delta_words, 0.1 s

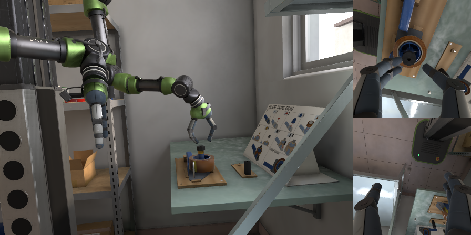R -208 97 584, 0 100 0, -30 0 96, 126, tips 0 -75 146, 12 74 147, -12 74 147. L 97 187 929, 1 100 0, 97 -1 22, 42, tips 0 30 145, 12 -29 147, -12 -29 147. Base. Camera 338, -1 10 100, 100 6 0

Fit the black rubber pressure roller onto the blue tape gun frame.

R right 0 L right 29 up 46 near 21 tipleft 1 open 2t500501501i500499500m500499500 B500500500
